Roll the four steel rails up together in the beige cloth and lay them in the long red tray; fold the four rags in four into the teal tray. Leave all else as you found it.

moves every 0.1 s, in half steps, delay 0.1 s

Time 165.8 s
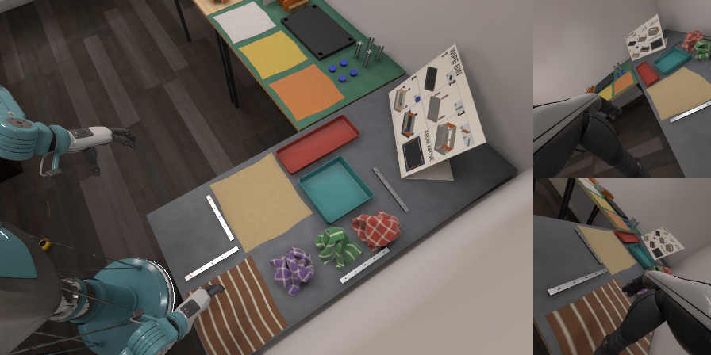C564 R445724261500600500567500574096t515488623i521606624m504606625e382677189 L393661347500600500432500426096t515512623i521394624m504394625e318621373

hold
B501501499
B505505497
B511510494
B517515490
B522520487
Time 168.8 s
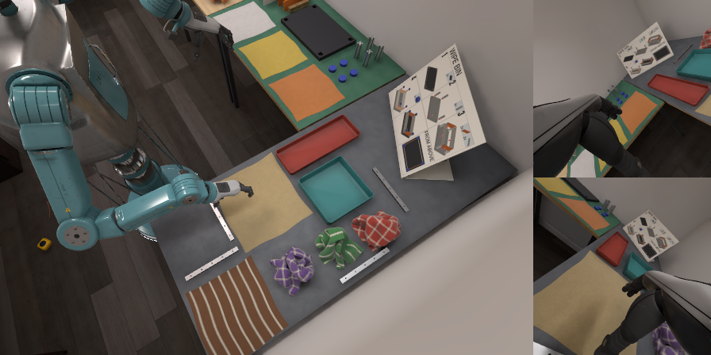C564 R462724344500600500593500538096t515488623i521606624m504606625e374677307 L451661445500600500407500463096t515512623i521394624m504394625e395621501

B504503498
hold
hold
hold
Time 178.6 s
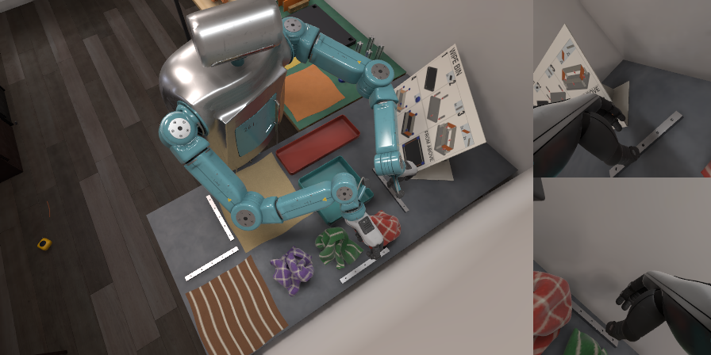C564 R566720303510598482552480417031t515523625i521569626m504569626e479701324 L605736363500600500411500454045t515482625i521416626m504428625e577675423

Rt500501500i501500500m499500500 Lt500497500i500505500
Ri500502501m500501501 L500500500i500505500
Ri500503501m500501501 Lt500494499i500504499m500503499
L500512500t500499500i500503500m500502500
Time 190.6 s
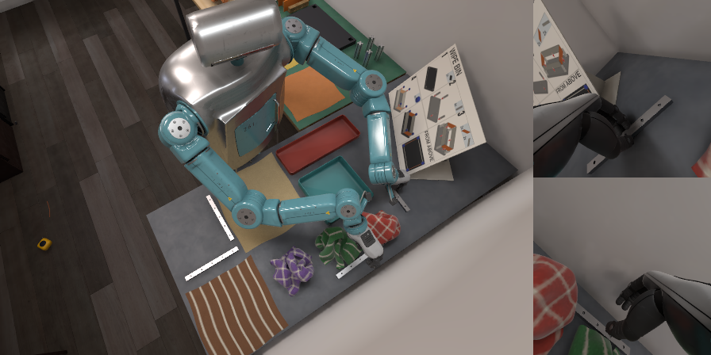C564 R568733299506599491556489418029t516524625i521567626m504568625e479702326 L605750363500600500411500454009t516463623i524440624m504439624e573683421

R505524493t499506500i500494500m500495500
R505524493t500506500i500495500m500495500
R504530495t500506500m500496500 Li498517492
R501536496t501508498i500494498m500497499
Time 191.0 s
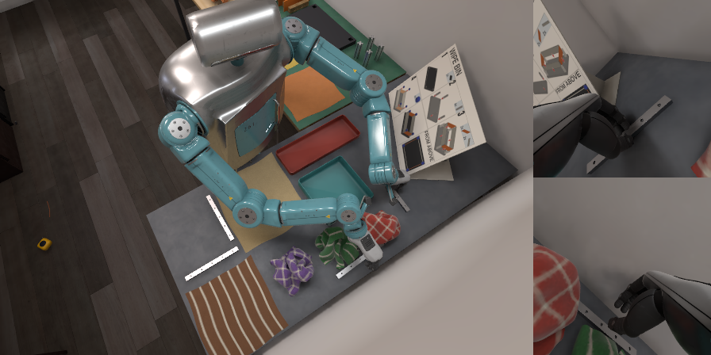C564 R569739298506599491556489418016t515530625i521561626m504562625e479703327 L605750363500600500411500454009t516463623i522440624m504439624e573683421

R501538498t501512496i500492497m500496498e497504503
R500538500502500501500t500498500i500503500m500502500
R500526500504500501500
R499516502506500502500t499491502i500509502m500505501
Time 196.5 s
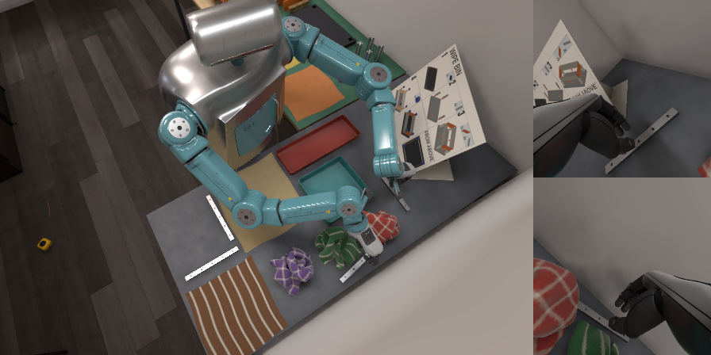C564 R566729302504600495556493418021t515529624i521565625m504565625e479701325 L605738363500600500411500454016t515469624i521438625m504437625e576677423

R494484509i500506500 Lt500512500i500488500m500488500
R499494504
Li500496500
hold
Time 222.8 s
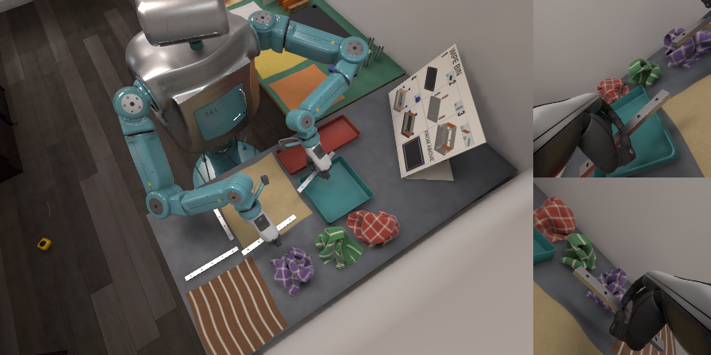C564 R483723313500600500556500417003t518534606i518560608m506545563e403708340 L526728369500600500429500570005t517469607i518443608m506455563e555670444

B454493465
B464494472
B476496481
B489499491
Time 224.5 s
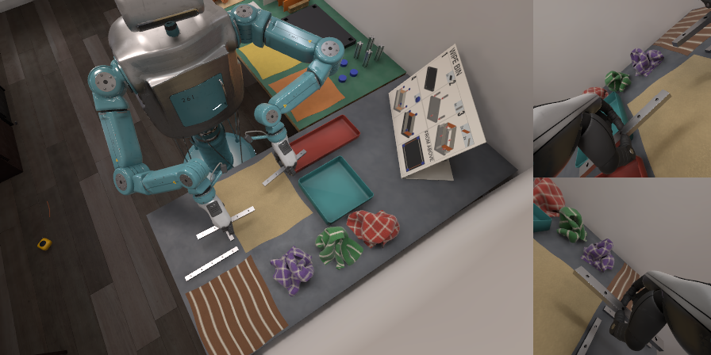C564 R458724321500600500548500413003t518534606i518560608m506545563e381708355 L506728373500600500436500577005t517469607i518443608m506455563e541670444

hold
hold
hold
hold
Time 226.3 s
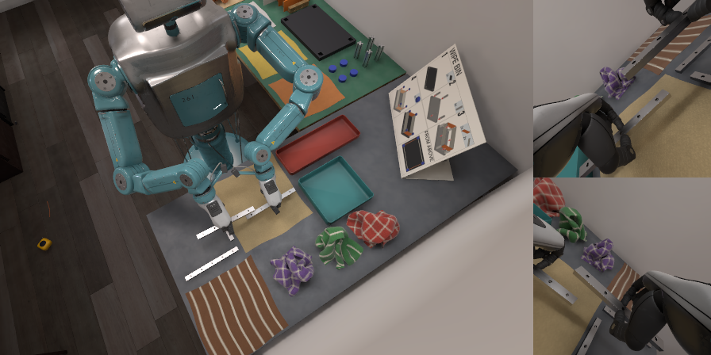C564 R458724321500600500548500413003t518534606i518560608m506545563e381707355 L493742343500600500450500586005t517469607i518443608m506455563e523678422

L496532488
L498530496
L500524500
L500518500
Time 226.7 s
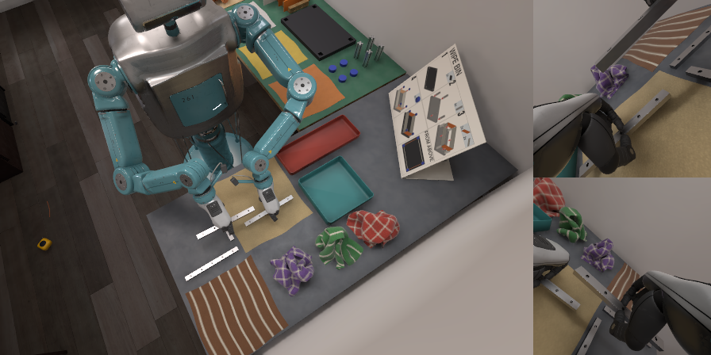C564 R458724321500600500548500413003t518534606i518560608m506545563e381707355 L492751340500600500450500586005t517469607i518443608m506455563e519684421

L500512500
L500510500
hold
hold
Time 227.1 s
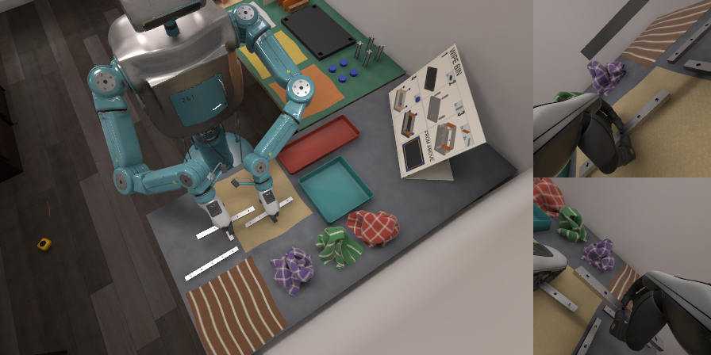C564 R458724321500600500548500413003t518534606i518560608m506545563e381707355 L492754340500600500450500586005t517469607i518443608m506455563e518685421

hold
Lt498498497
L500500500
Lt500499499i501503498
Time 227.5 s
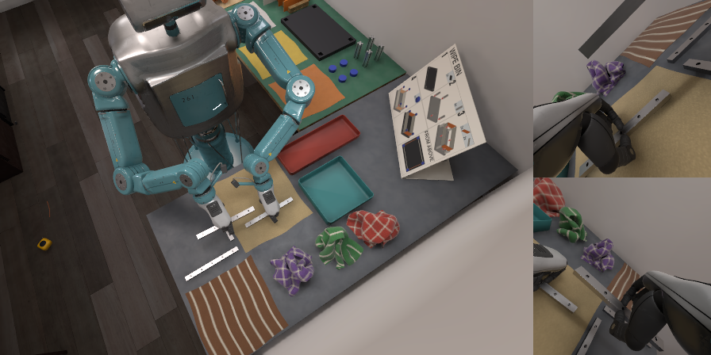C564 R458724321500600500548500413003t518534606i518560608m506545563e381707355 L492754340500600500450500586005t516469606i518443608m506455563e518685421

Lt501500501i500501500
L499500502t501501501i500499500
Lt501502500i500498500
L500500500t500503499i500497499
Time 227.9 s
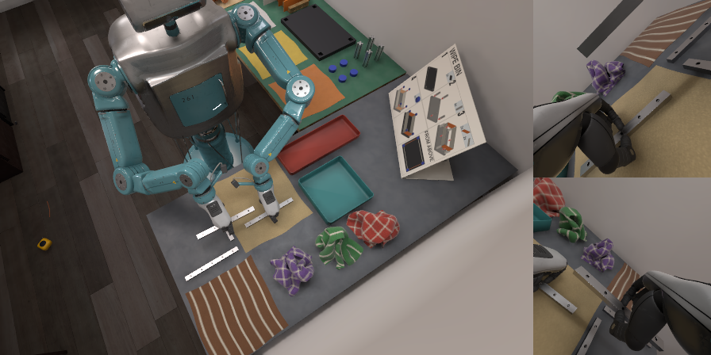C564 R458724321500600500548500413003t518534606i518560608m506545563e381707355 L491754340500600500450500586007t517470608i518441608m506455563e518685421

Lt500504501i500497500
Lt499503500i499496500m500500501
Lt500500499i499496500m500501505
L500498500t500501499i499494500m500501506
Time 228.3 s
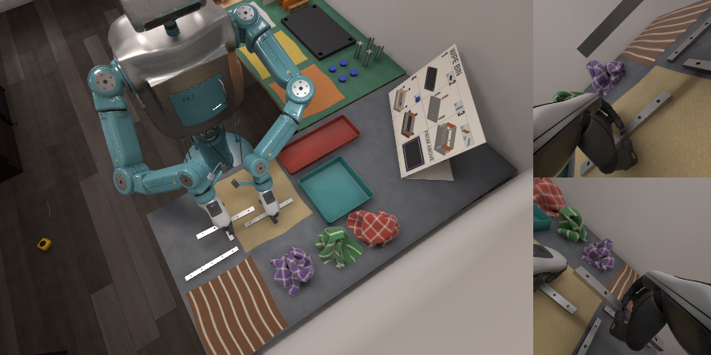C564 R458724321500600500548500413003t518534606i518560608m506545563e381707355 L491754340500600500450500586012t517474608i518438608m506455563e518685421

L500496500m500500506e502490497
L500486500t500502500i500496500m500500506
L500470500m500500505
L507458504t500503500i500497500m500500504
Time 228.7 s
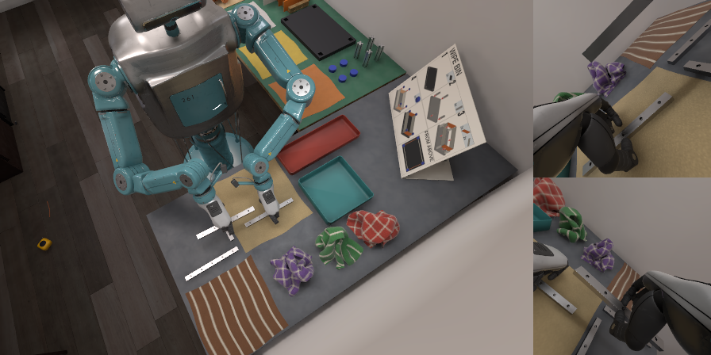C564 R458724321500600500548500413003t518534606i518560608m506545563e381708355 L491751340500600500450500586016t517475607i517432608m506456572e519683420

L518452513
L533446523t499504500i499496500
L548444532
L559444537t499503500i499496500e552460544
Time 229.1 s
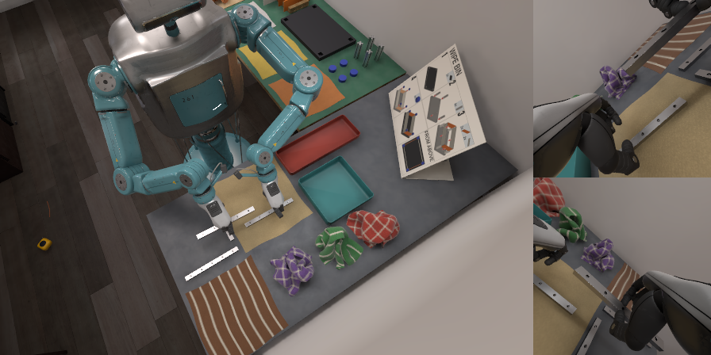C564 R458724321500600500549500413003t518534606i518560608m506545563e381708355 L498740344500600499450500586022t516479607i517428608m506456574e527677426

L563446539t500502500e550458548
L568452542503502499500t500503500i500497500
L575462546503504499500i500498499
L583470549500504500500t500503500i500497499
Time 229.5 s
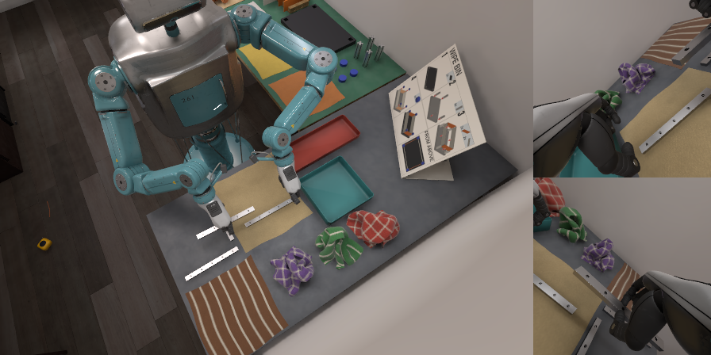C564 R458724321500600500548500413003t518534606i518560608m506545563e381708355 L511731352500600500451500587026t516481607i516425608m506456574e535671434

L584476550500504500500
L587478549500504500500t499503502i499497502e533478575
L587476549500504500500
L567482539502504501500
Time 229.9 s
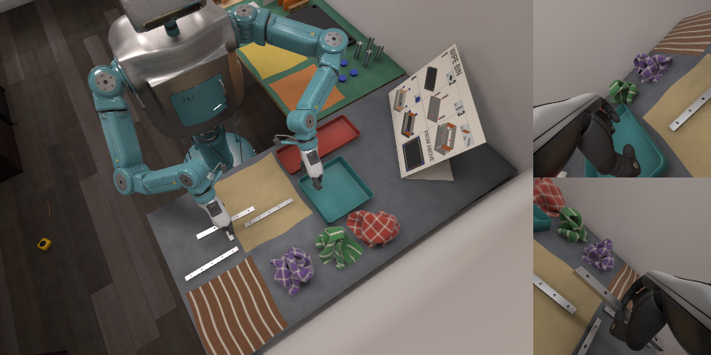C564 R458723321500600500549500413003t518534606i518560608m506545563e381708355 L531724364500600500454500589031t516485608i516421609m506456574e546666454

L532492520
hold
hold
hold
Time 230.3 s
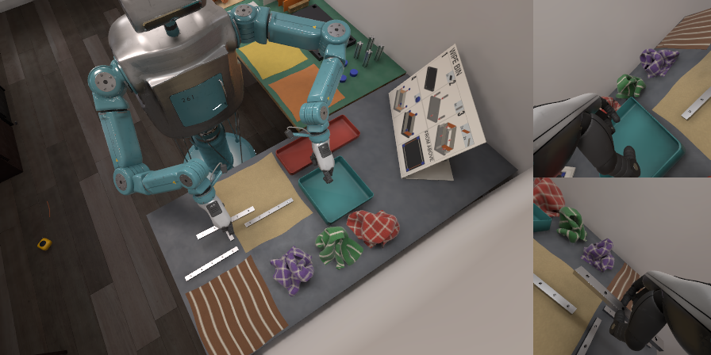C564 R458724321500600500548500413003t518534606i518560608m506545563e381708355 L535723366500600500455500589032t515485609i515421609m506456574e547665458

R525506520
R551516539500498500500
R565520547
R563520546500498500500
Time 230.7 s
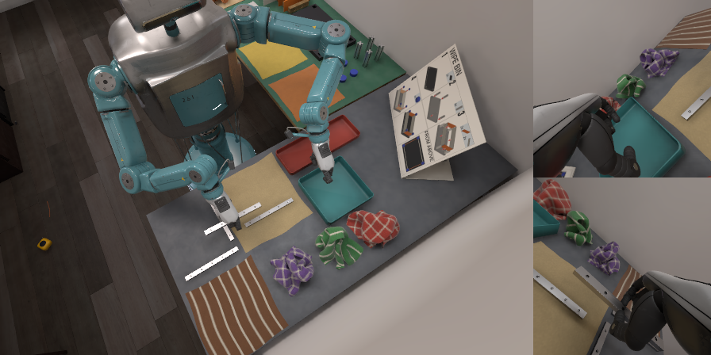C564 R466727328500600500549500413003t518534606i518560608m506545563e388709357 L536724366500600500455500589032t515485609i515421609m506456574e547665458

R560520547498498499500e541492509
R557520545498498499500e537488504
R551526539500498500500e535496512
R545532533
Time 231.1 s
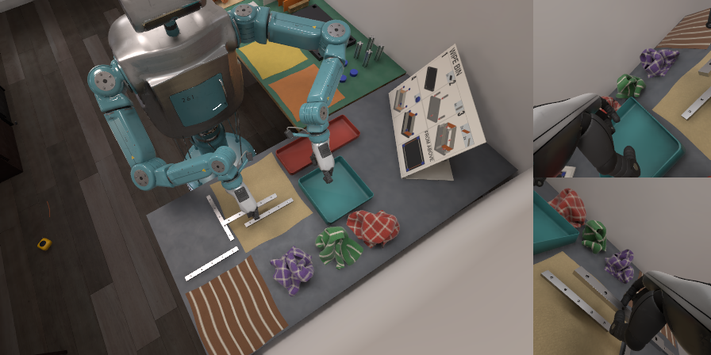C564 R479732337500600500550500414003t518534606i518560608m506545563e397708360 L536724366500600500455500589032t515485609i515421609m506456574e547665458

R537536528 L500498500
R532540525
R527540521
R524538518
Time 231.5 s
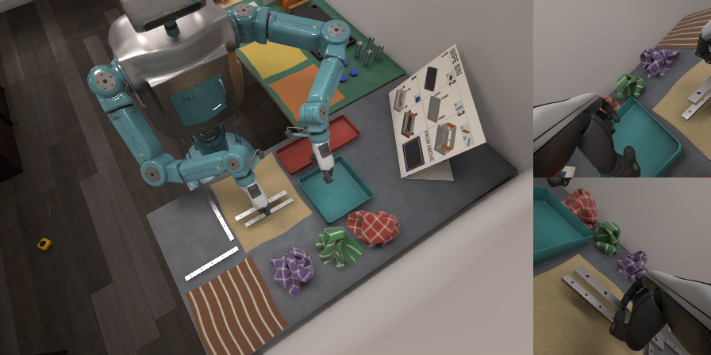C564 R486740342500600500550500414003t518534606i518560608m506545563e402710365 L536723366500600500455500589032t515485609i515421609m506456574e547665458

R518536513
R509534508
R503528502
R502524501
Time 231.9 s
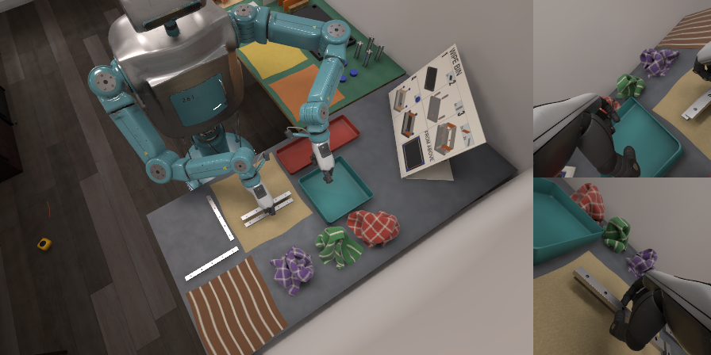C564 R489747344500600500551500414003t518534606i518560608m506545563e404711367 L536723366500600500455500589032t515485609i515421609m506456574e547665458

R500520500
R500516500
R500512500
R500510500
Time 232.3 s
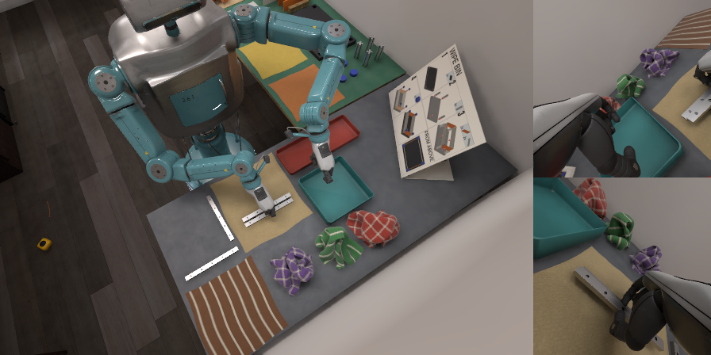C564 R489751344500600500551500414003t518534606i518560608m506545563e403713369 L536723366500600500455500589032t515485609i515421609m506456574e547665458

hold
hold
hold
R500500500
R500502500
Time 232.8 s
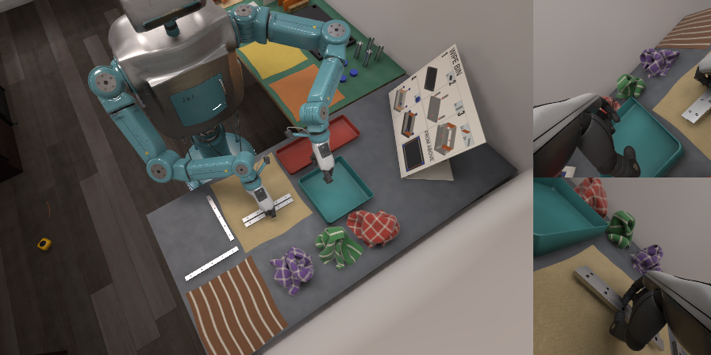C564 R489752344500600500551500414003t518534606i518560608m506545563e403713369 L536723366500600500455500589032t515485609i515421609m506456574e547665458

hold
hold
hold
hold
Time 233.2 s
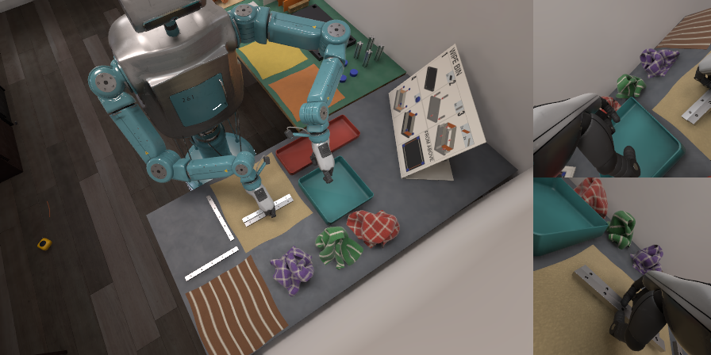C564 R489753344500600500551500414003t518534606i519559607m506545563e403713369 L536723366500600500455500589032t515485609i515421609m506456574e547665458

hold
R500502500t500504498i500496498
Rt500502499i500499499
Rt500499500i500501500
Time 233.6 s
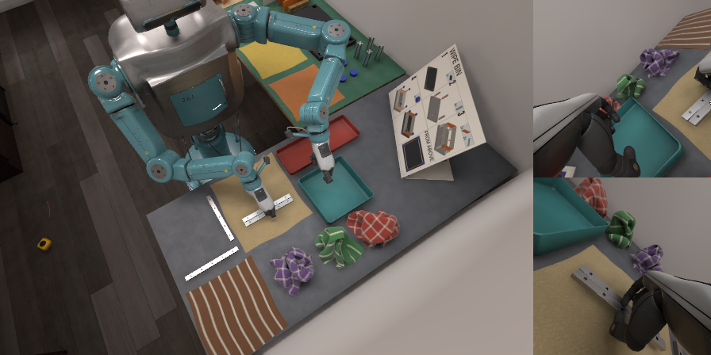C564 R489753344500600500551500414004t518533606i518559607m506545563e403713369 L536723366500600500455500589032t515485609i515421609m506456574e547665458

Ri500502501
Rt500498500i500503501
Rt500498500
hold
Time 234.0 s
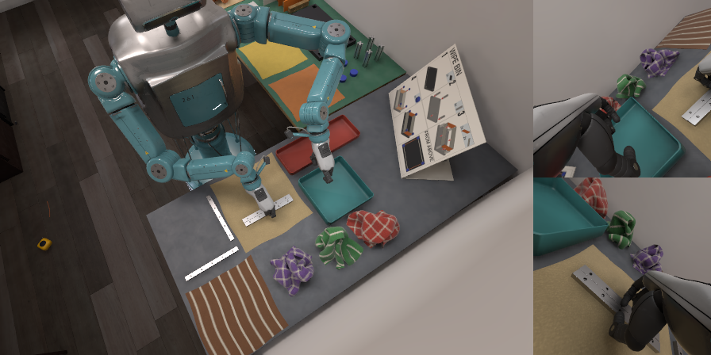C564 R489753344500600500551500414007t518531606i519561607m506545563e403713369 L536723366500600500455500589032t515485609i515421609m506456574e547665458

Ri499503500
Rt500498500i499504500
R498498499t500496500i499507501m500499504
R498494499t500497500m500499506
R500480500t500497500m500500506
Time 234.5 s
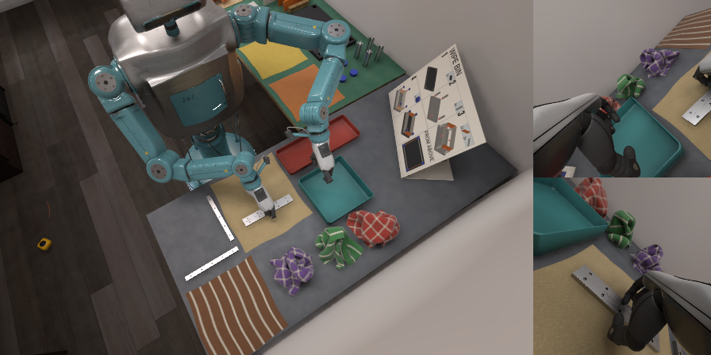C564 R489752344500600500551500414013t518528606i517567608m506544566e403713369 L536723366500600500455500589032t515485609i515421609m506456574e547665458

R500468500500496500500i500501500m500500506
R490468496500488500500i500499500m500500505e485490479
R480474495500480500500e470492472
R474482493500472500500m500500502
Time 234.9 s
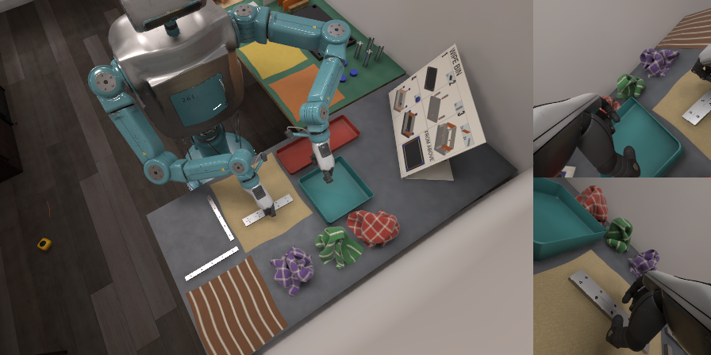C564 R486746343500600500557500418014t518526606i517568608m506544573e400712365 L536723366500600500455500589032t515485609i515421609m506456574e547665458

R469486493500466500500
R468488492500464500500m500500501
R466486491500464500500
R468486492502464501500
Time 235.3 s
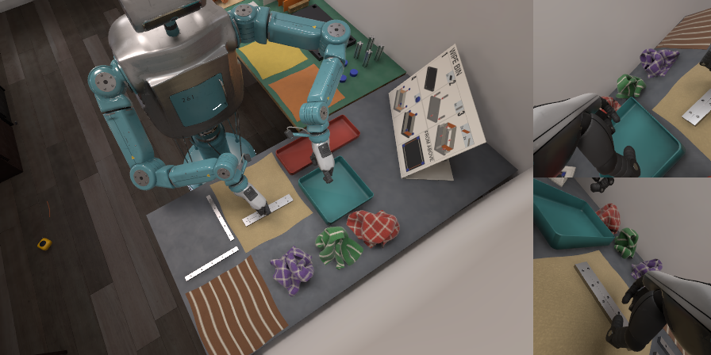C564 R480743342500600499577499436014t518526606i517567608m506544574e389711360 L536723366500600500455500589032t515485609i515421609m506456574e547665458

R469488490502464501500
R469488490500464500500
R466488491500464500500
R468486492500464500500
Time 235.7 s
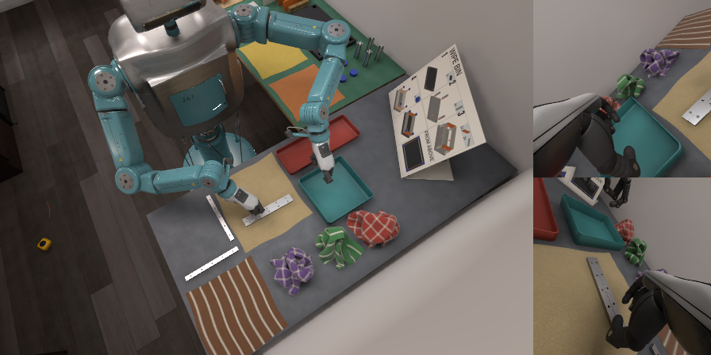C564 R474741340500600499590499456014t518526606i517567608m506544574e382709356 L536723366500600500455500589032t515485609i515421609m506456574e547665458

R468488492502464501500
R468496492502464501500
R466504493502464501500
R466510493500464500500
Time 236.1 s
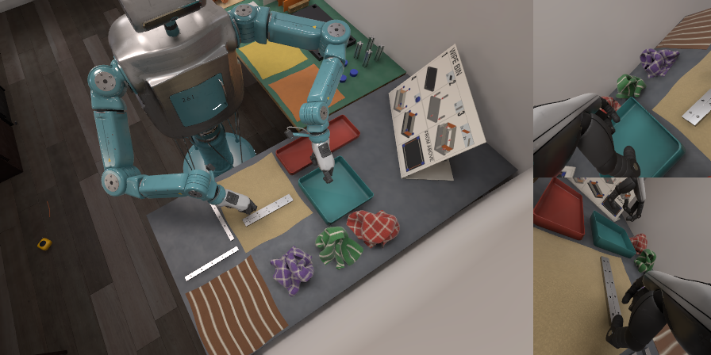C564 R466739338500600499598500481014t518526606i517567608m506544574e374705352 L536723366500600500455500589032t515485609i515421609m506456574e547665458

R465512492501464498500
R464514494502464501500
R465514495502464501500
R465516495500462500500
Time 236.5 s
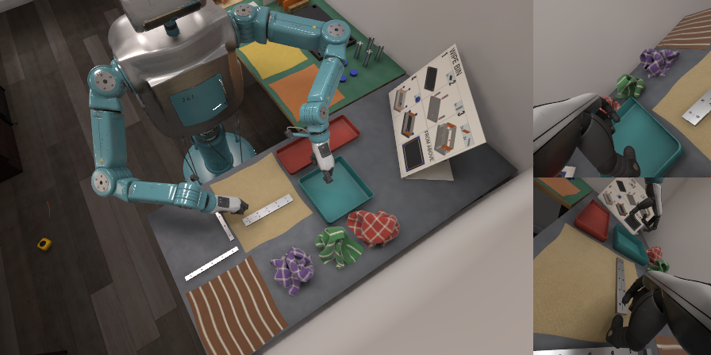C564 R458742337500600500599500512014t518526606i517567608m506544574e366703351 L536723366500600500455500589032t515485609i515421609m506456574e547665458

R465516495500462500500
R465514495500464500500
R466512493500464500500
R465514495499464502500
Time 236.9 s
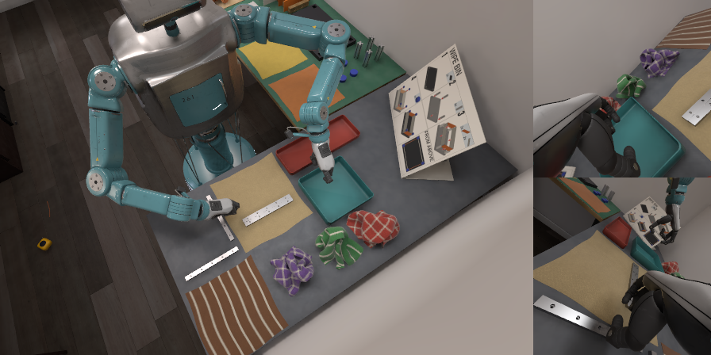C564 R451745336501600500592499538014t518526606i517567608m506544574e364702350 L536723366500600500455500589032t515485609i515421609m506456574e547665458

R468512494499466502500
R480508497502478501500
hold
R500500500500500500500
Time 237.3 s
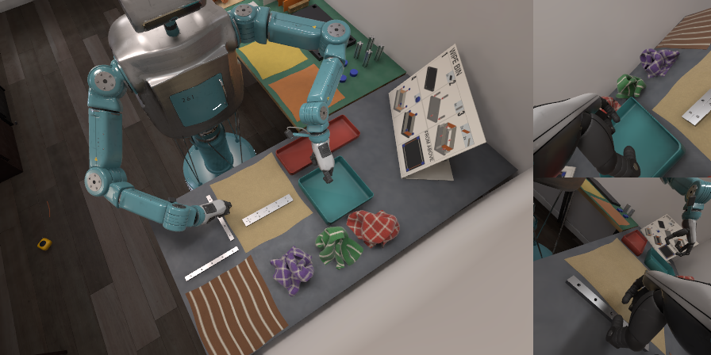C564 R446747335500600500585500553014t518526606i517567608m506544574e364701350 L536723366500600500455500589032t515485609i515421609m506456574e547665458

hold
R500502500
R500516500
R497528501
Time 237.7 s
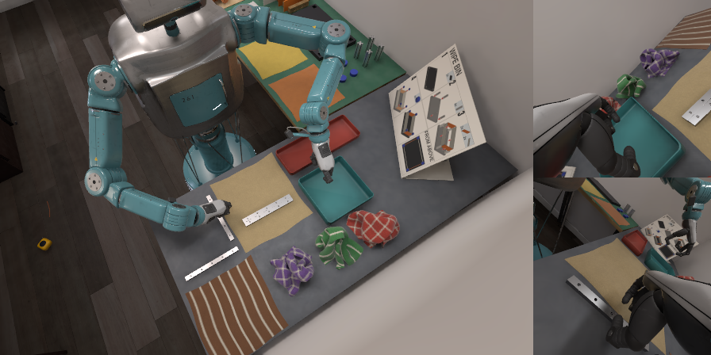C564 R446747335501600500585500553014t518526606i517567608m506544574e363701350 L536723366500600500455500589032t515485609i515421609m506456574e547665458

R497530501
R497524501
R498518499
R500514500
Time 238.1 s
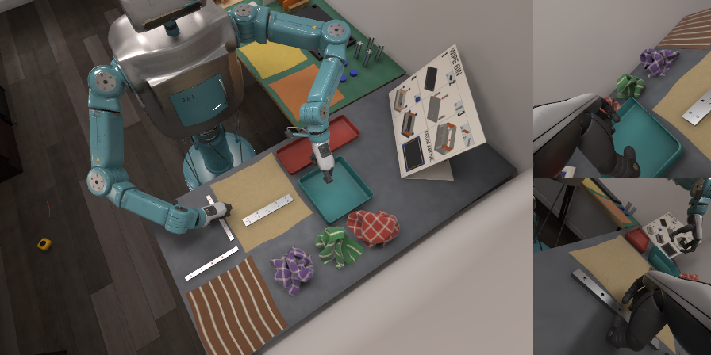C564 R446753335500600500585500553014t518526606i517567608m506544574e364704351 L536723366500600500455500589032t515485609i515421609m506456574e547665458

R500514500
R500514500e501498498
hold
R498506499499500502500
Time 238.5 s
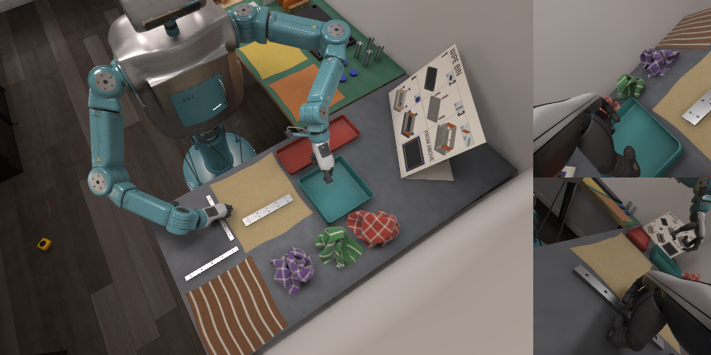C564 R446755335501600500585499553014t518526606i518567607m506544574e364704351 L536723367500600500455500589032t515485609i515421609m506456574e547665458

hold
Ri499501501
Rt500503500i500499501
R500504500t500501500i500500501
R502504501t500504499i500498500m500500498
R502504501t500505498i500496499m500500497
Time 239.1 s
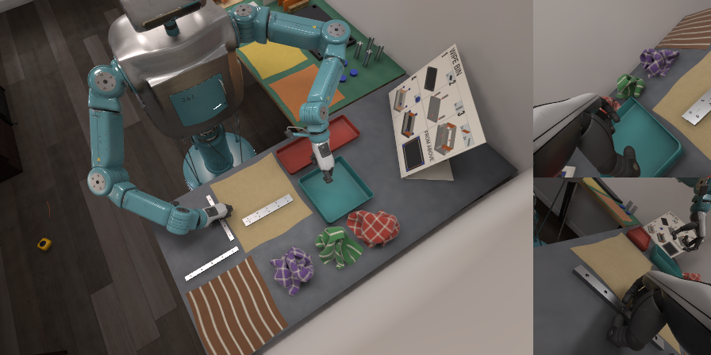C564 R446755335500600500585500553012t518528606i518566607m506544574e364703351 L536723367500600500455500589032t515485609i515421609m506456574e547665458

Rt500505498i500496499m500500497
R500504500t500504499i500496499m500500497
Ri500497500m500500497
Rt500503500m500500497
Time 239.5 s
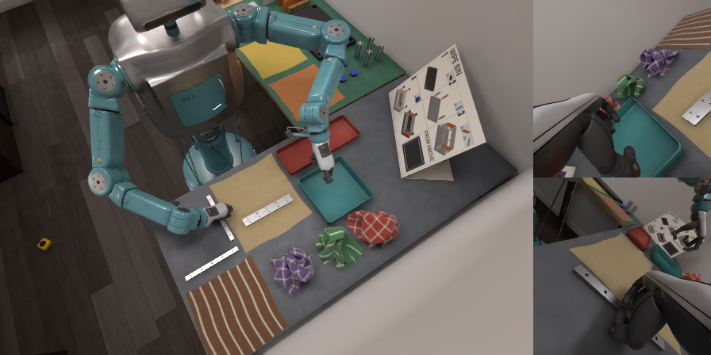C564 R446755336500600500585500553006t518532605i518562605m506544571e364704351 L536723366500600500455500589032t515485609i515421609m506456574e547665458

Rt500496502i499503503m500499504
Rt500499501i500501502m500500505
Rt500502500i500499501m500500503
Rt501505498i501496499m500500497
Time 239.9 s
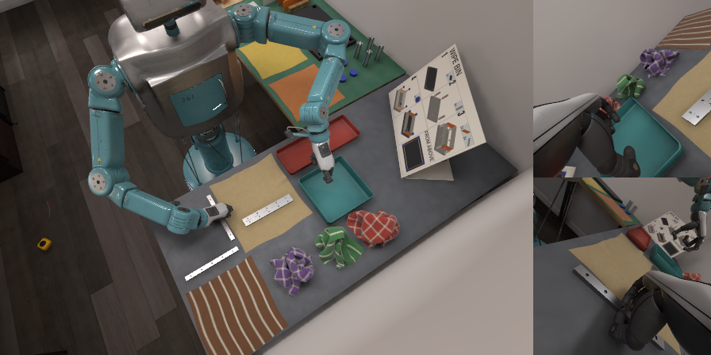C564 R447755336500600500585500553006t518532606i518562606m507543572e364704351 L535723366500600500455500589032t515485609i515421609m506456574e547665458

Rt501505498m500500497
Ri500496499m500500497
Rt500504499m500500497
Rm500500497
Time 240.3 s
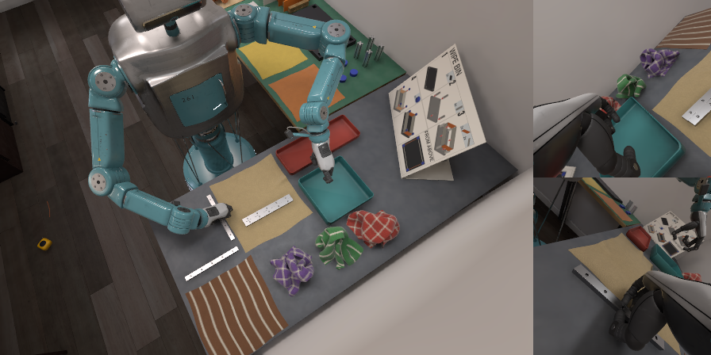C564 R447755336500600500585500553003t518534605i518561606m507543569e364704351 L536723367500600500455500589032t515485609i515421609m506456574e547665458

Rm500500497
Rm500500497
Rt501504498m500500497
hold
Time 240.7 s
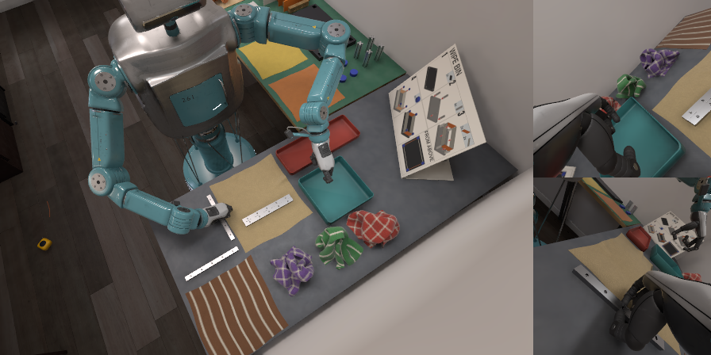C564 R447755336500600500585500553003t518534606i518561606m507543566e364704351 L536723366500600500455500589032t515485609i515421609m506456574e547665458

R498502499
R498496499m500501499
R498490499
R500484500
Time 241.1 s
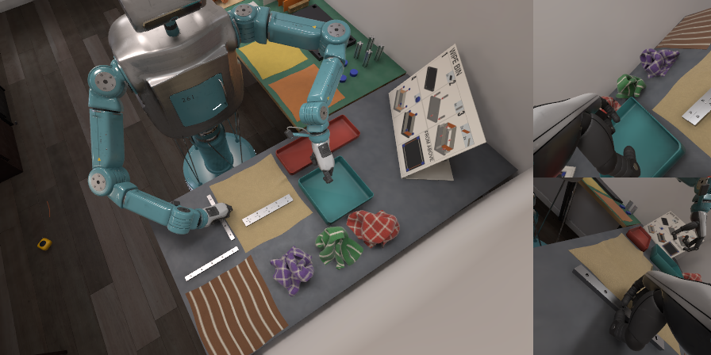C564 R446755336500600500585500553003t518534606i518561607m507544564e364703351 L536723366500600500455500589032t515485609i515421609m506456574e547665458

R500478500
R500476500
R500474500
R500472500
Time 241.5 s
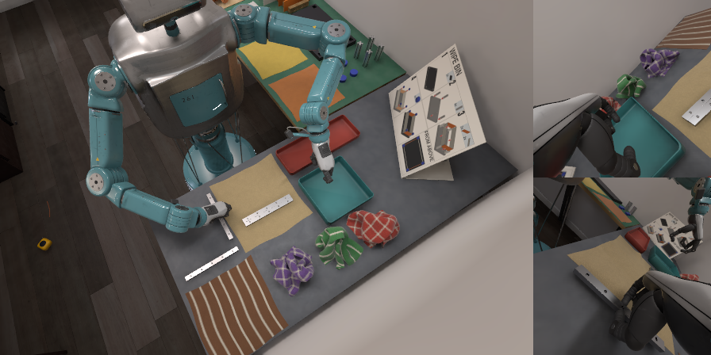C564 R446751336500600500585500553003t518534606i518561607m507544563e363702350 L536723366500600500455500589032t515485609i515421609m506456574e547665458

R500476500
R502486501
hold
hold
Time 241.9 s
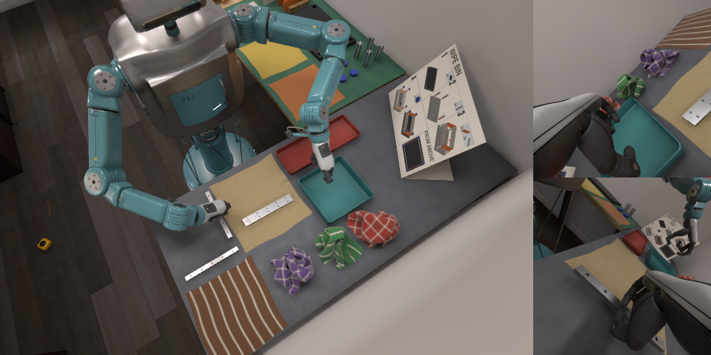C564 R446747336500600500585500553003t518534606i518561607m507544563e363701350 L536723366500600500455500589032t515485609i515421609m506456574e547665458

hold
hold
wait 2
R501500498
hold
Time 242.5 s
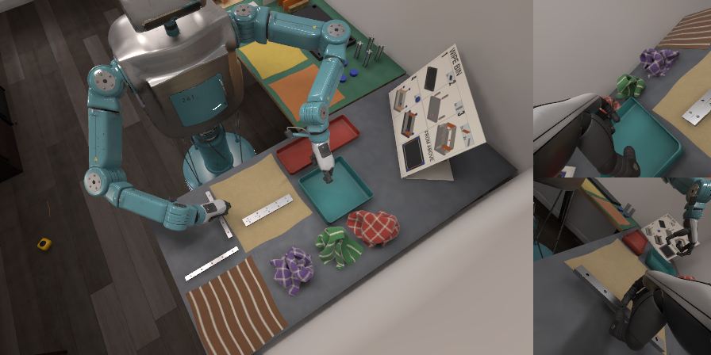C564 R446747336500600500585500553003t518534606i518561607m507544563e363701350 L536723366500600500455500589032t515485609i515421609m506456574e547665458

hold
hold
R511492502500514500500
R521488504500526500500
R526486504500530500500
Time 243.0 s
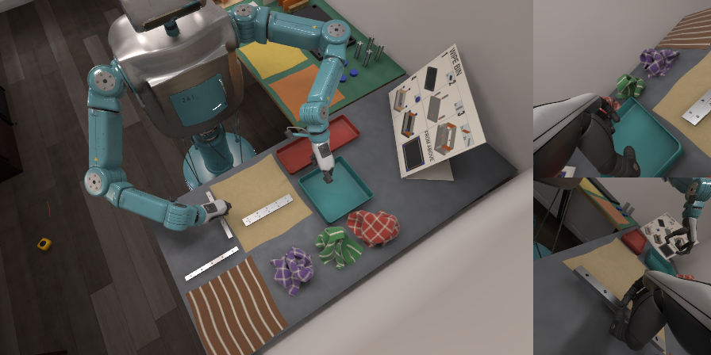C564 R448746336500600500588500547003t518534606i518560607m507544563e363701350 L536723366500600500455500589032t515485609i515421609m506456574e547665458

R526486504501532498500
R526488504501532498500
R524488503500532500500
R525486506500532500500
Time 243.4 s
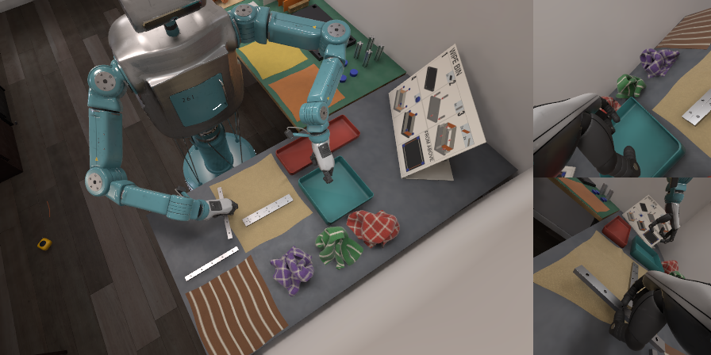C564 R453744337500600500597500525003t518534606i518560607m507544563e364702350 L536723366500600500455500589032t515485609i515421609m506456574e547665458

R526486504498532499500
R524488503498530499500
R524488503500530500500t500505498i501495498m500501499
R526488504500532500500
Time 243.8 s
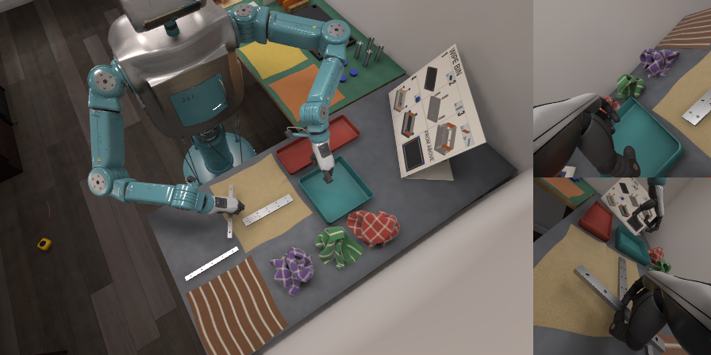C564 R459741337500600500600500502003t518534606i518560607m507544563e366703351 L536723366500600500455500589032t515485609i515421609m506456574e547665458

R527490505500532500500
R528496504500532500500
R530498505500532500500
R530500505500532500500
